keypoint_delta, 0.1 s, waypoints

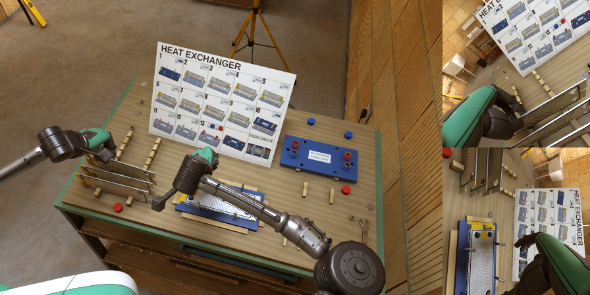R 5 742 442, 52 85 10, -44 16 88, 89, tips 15 -5 124, 24 99 126, 6 99 125, -10 40 66, -21 39 60. L -294 777 522, 0 100 0, -26 0 -97, 0, tips 15 -41 124, 28 -52 125, 5 -53 124, -10 -40 61, -21 -40 56. Base. Camera 907, 3 81 59, 100 -4 0

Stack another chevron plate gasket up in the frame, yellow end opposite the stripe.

R450507471580389596535468525t500500500i500500500m500500500l501500499 L514438517497499500497500500t505464479i491517492m500516491r500500497l500500499 B500501500
